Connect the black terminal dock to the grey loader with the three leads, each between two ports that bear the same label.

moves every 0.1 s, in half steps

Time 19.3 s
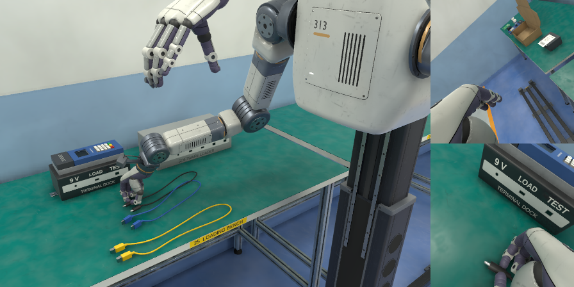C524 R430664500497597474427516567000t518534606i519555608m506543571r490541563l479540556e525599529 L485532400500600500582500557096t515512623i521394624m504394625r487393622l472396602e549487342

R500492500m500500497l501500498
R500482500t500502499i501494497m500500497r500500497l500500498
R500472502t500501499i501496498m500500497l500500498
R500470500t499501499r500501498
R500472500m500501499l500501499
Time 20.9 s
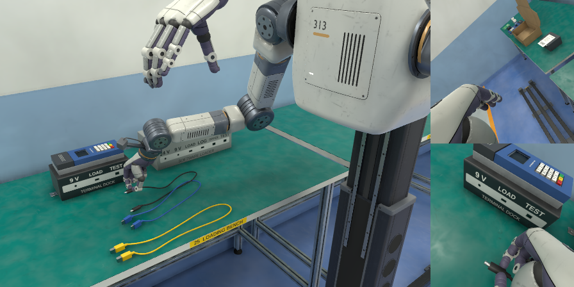C524 R432653503493595468436520575001t518534607i519555609m506544564r490542557l478541552e529599531 L485532400500600500582500557096t515512623i521394624m504394625r487393622l472396602e549487342

R523468531480532503500e536498507
R525466535480536503500
R525466533480536503500
R527468533480536501500
R527472535480536501500
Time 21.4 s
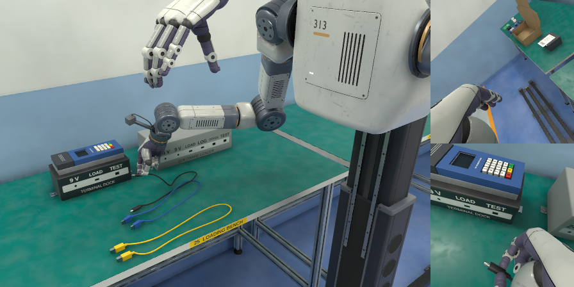C524 R439645511479587456462534586001t518534607i519555609m506545563r490543556l478542551e539599531 L485532400500600500582500557096t515512623i521394624m504394625r487393622l472396602e549487342

R531480535480534503500
R535488537480534503500
R537496537480534503500
R539498537480536503500e546502483
R541502537480536503500e546494497
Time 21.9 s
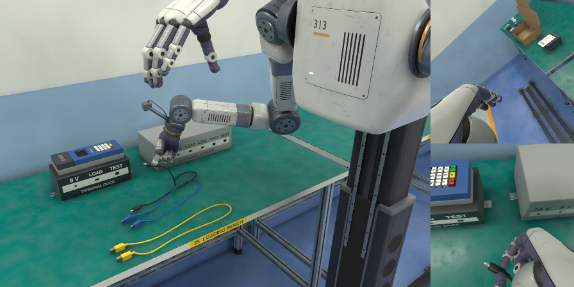C524 R446642520464579451485547587001t518534607i519555609m506545563r490543556l478542551e551600527 L485532400500600500582500557096t515512623i521394624m504394625r487393622l472396602e549487342

R539502537480536503500e545482519
R541504539478536501500e545472533
R541502539480536501500e543468539
R541502537480534503500e545464537
R539502535480534503500e543462535
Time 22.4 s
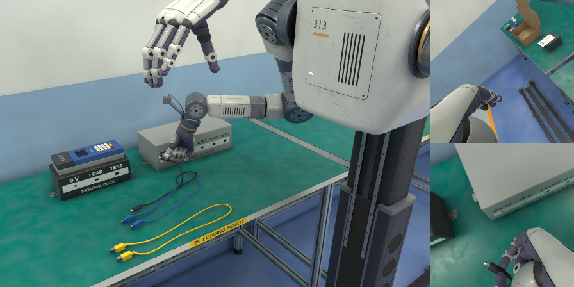C524 R457642530445568452513564576001t518534607i519555609m506545563r490543556l478542551e562594534 L485532400500600500583500557096t515512623i521394624m504394625r487393622l472396602e549487342

R539506533480536503500e541462531
R539510529480536503500e540472517
R539514527478536503500e540474511
R539514525478534503500e538482497
R537516525480534501500e535494481
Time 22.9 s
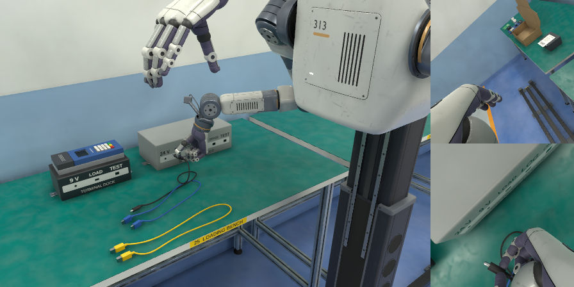C524 R466645538429559460533577555001t518534607i519555609m506545563r490543556l478542551e573586538 L485532400500600500582500557096t515512623i521394624m504394625r487393622l472396602e549487342

R537516523480534501500e533504467
R535516521482534502500e531504465
R535514521482534502500
R529512519484528502500
R520510513488520500500
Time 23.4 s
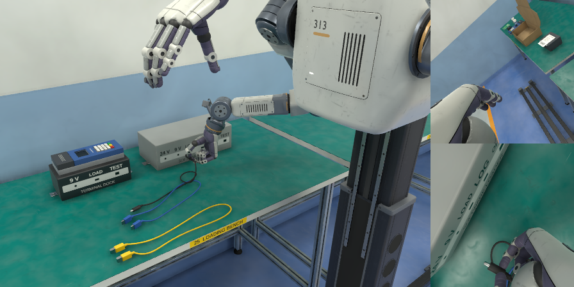C524 R474648544419552473543584532001t518534607i519555609m506545563r490543556l478542551e580587530 L485532400500600500582500557096t515512623i521394624m504394625r487393622l472396602e549487342

R512506508494510500500
R504502502498504500500
hold
hold
R492506512
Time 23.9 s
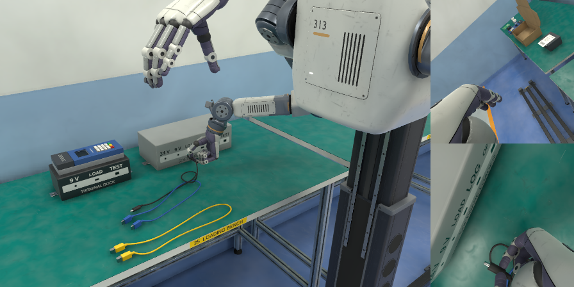C524 R475648544418552474544585529001t518534607i519555609m506545563r490543556l478542551e581587528 L485532400500600500582500557096t515512623i521394624m504394625r487393622l472396602e549487342

R481512527502498502500i502490493m500500499
R471518543504496504500
R465522549506496504500
R471522545
R477518533
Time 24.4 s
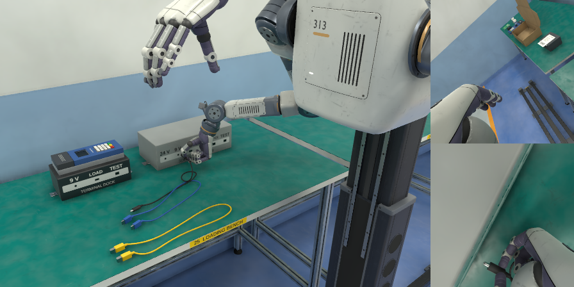C524 R468653555418550474542585532001t518534607i520554609m506545562r490543556l478542551e574589533 L485532400500600500582500557096t515512623i521394624m504394625r487393622l472396602e549487342

R487512520
R492506512
R494502508t500506497
R494500508
R496500506
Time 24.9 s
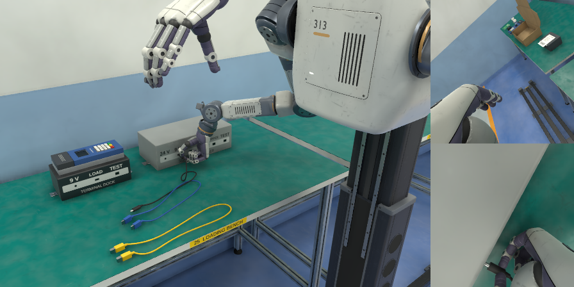C524 R466655558418551474542585532001t518534607i520554609m506545562r490543556l478542551e570589535 L485532400500600500582500557096t515512623i521394624m504394625r487393622l472396602e549487342

R496500504
R496500506t500507497e496496510
R494500508t501508496i502488492
R492498510t501510495i502487491
R492500510t503511494i503485490
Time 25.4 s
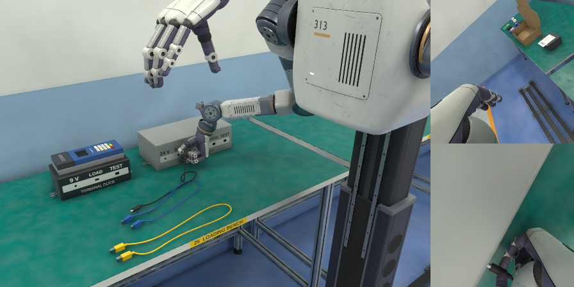C524 R465655558418551474542585532001t515534607i519554609m506545562r490543556l478542551e570589536 L485532400500600500582500557096t515512623i521394624m504394625r487393622l472396602e549487342

Rt504513493i504484488
Rt504514492i504483487
R494498508t504514493
hold
hold
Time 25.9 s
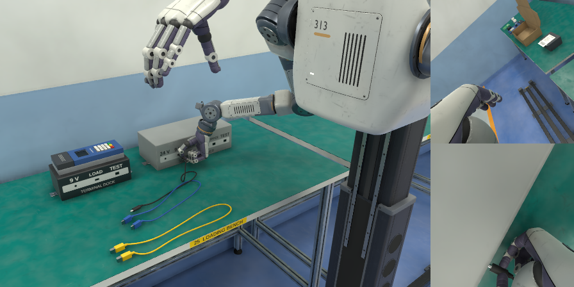C524 R465655558418551474542585532001t515534606i519554609m506545562r490543556l478542551e570589536 L485532400500600500582500557096t515512623i521394624m504394625r487393622l472396602e549487342

hold
hold
R492500510
R490500514t506520488i506478481m500500501
R488500516t506522486i506476479
R487498520t507523486
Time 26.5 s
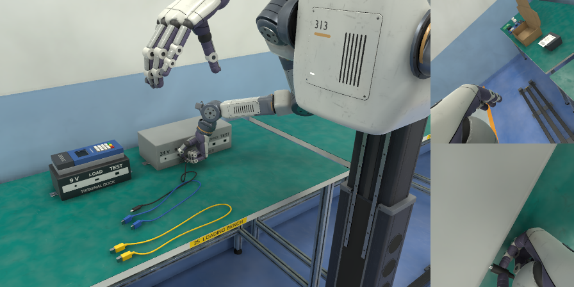C524 R465655559418551474542585532000t514535606i519554609m506545563r490543556l478542551e569589536 L485532400500600500582500557096t515512623i521394624m504394625r487393622l472396602e549487342

R483498522
R483498524t507524484i506476481
R483496522
hold
R492498508500498500500
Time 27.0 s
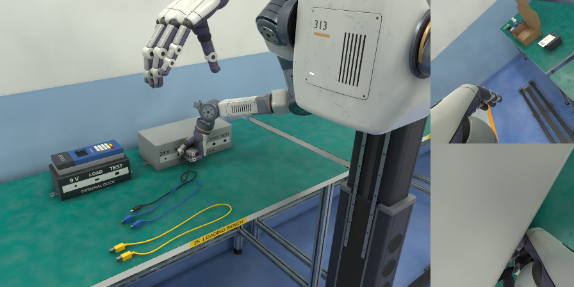C524 R463655562418551474542585533000t506537604i519551608m506545563r490543556l478542551e567589538 L485532400500600500583500557096t515512623i521394624m504394625r487393622l472396602e549487342

hold
Ri505481483m500500499
Rt516517490i504484487r500501499l500500499
Rt516513493i503488491m500500498r500501498l500501499
Rt516509496i502492494
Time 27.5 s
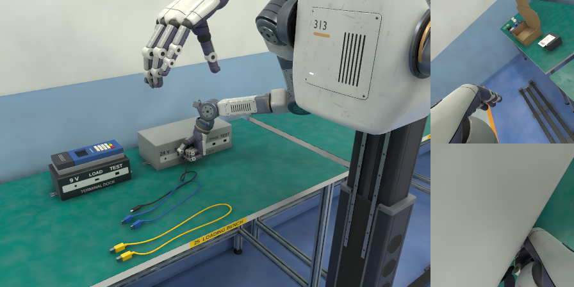C524 R463654562418551474542585533000t505538604i520550608m506545562r490543556l478542551e567589538 L485532400500600500582500557096t515512623i521394624m504394625r487393622l472396602e549487342

R502500498
R504500496t516512493i503489491m500500501r500500501
Rt515515491i503486489l501499501
Rt514518489i504483487
Rt514520487i505481485
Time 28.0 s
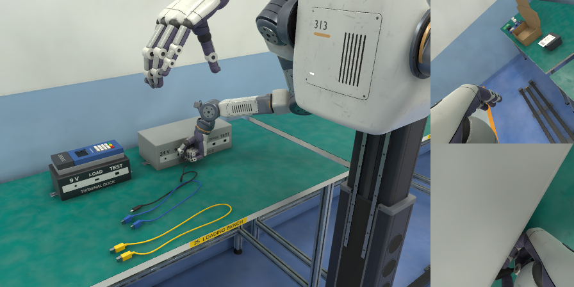C524 R464654561418551474542585533000t508536605i519552609m506545562r490544556l478542551e568589537 L485532400500600500582500557096t515512623i521394624m504394625r487393622l472396602e549487342

Rt514522485i505480483
Rt514523484i505479482
R498500500t514520487i504482485
R500500500t514516491i503485489
R502500496t514514492i503487490
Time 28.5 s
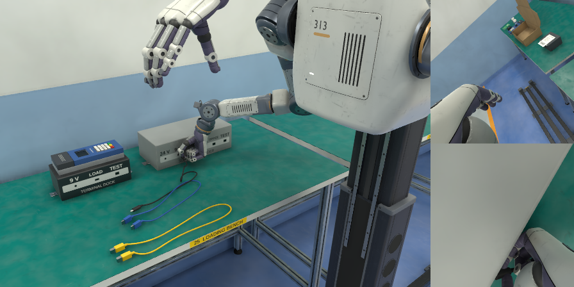C524 R464654561418551474542585533000t508537605i519552609m506545562r490544556l478542551e568589537 L485532400500600500582500557096t515512623i521394624m504394625r487393622l472396602e549487342

R506500490t514512494i502489492
R511498482t513511494i502490493
R517494476t511510494
R523490469t506510494i502489493
R527484461t502507496i502492495
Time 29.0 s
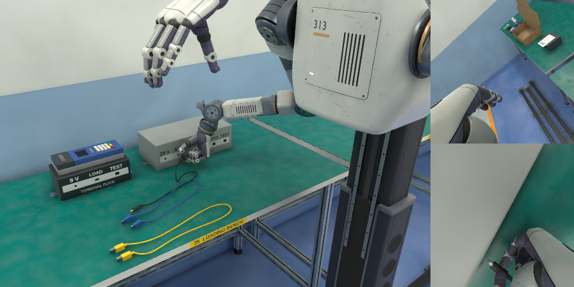C524 R466654557418551474542585533001t519534607i519554609m506545562r490544556l478542551e572589534 L485532400500600500582500557096t515512623i521394624m504394625r487393622l472396602e549487342

R531482457t500504498i501494497
R529482457t500504498i499494496m500500501r500499500e537490479
R523486465t500504498m500499502r500499501l500500501
R515490476
R508494486
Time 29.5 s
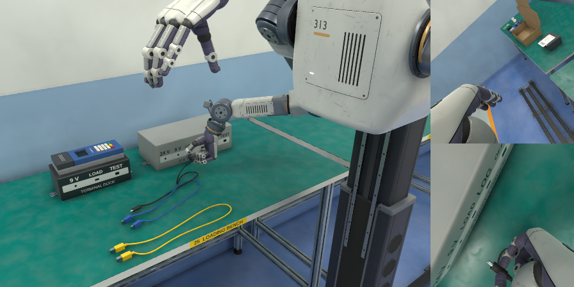C524 R473649546418551474542585533001t517534607i519555609m506545564r490543557l478542552e580587529 L485532400500600500582500557096t515512623i521394624m504394625r487393622l472396602e549487342

hold
hold
Rt499504497m500500501r500500501l501499501
R502500500
Rt499504498
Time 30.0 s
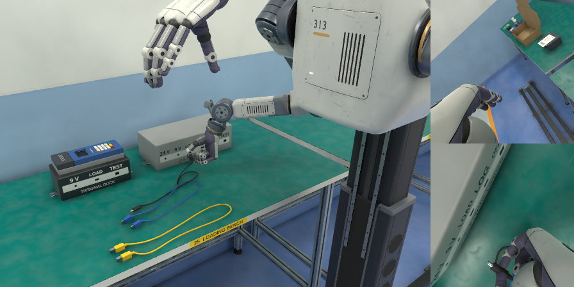C524 R474649546418551474542585533000t516534606i519555609m506544565r490543558l479541553e581587529 L485532400500600500582500557096t515512623i521394624m504394625r487393622l472396602e549487342

hold
hold
hold
R492506510496496498500t501505498i501493496
R485512520492492494500t501507496i502490494r500500499l500500499
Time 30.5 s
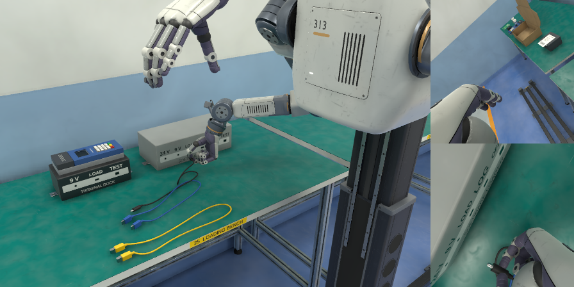C524 R474649546418551473542585532000t515534607i519555609m506544565r490543558l479541553e580587530 L485532400500600500582500557096t515512623i521394624m504394625r487393622l472396602e549487342

R477518533486488490500m500500499l500501499
R471522539484486488500m500501498r500500498
R473518539488490490500l500501499
R479514531492494494500
R487510520
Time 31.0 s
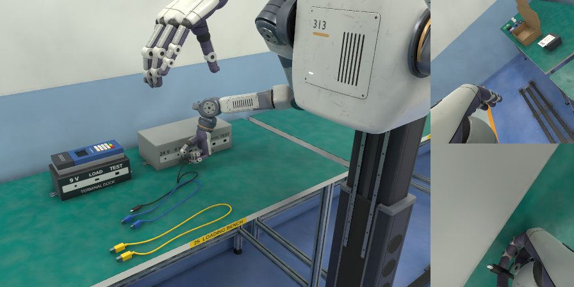C524 R468654554425553460545585527000t515534606i520554609m506545563r490543556l478542551e568586541 L485532400500600500582500557096t515512623i521394624m504394625r487393622l472396602e549487342

R492506512
hold
R498500502
hold
hold
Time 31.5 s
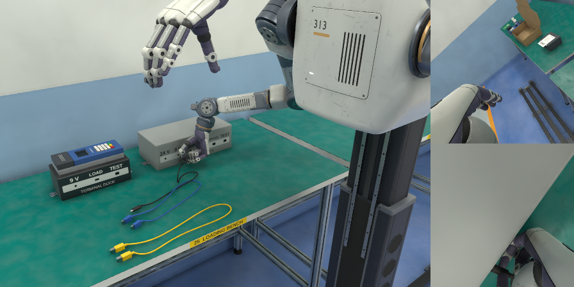C524 R467655556425553459546585527000t515534606i520554609m506545563r490543556l478542551e566586542 L485532400500600500582500557096t515512623i521394624m504394625r487393622l472396602e549487342

hold
R498500502496504496500
R496500504492508494500
R494500508492508494500
R494500508
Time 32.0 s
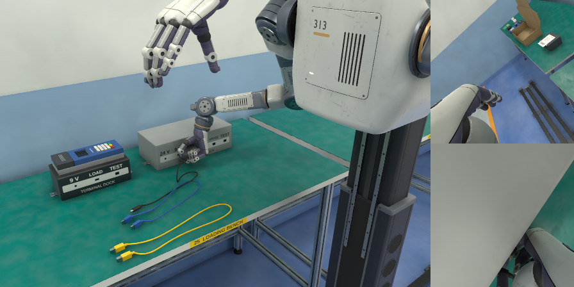C524 R466655557425553460549584522000t515534606i520554609m506545563r490543556l478542551e564586543 L485532400500600500582500557096t515512623i521394624m504394625r487393622l472396602e549487342

R496500506
R496500504
R496500504
R496498504
R498500506
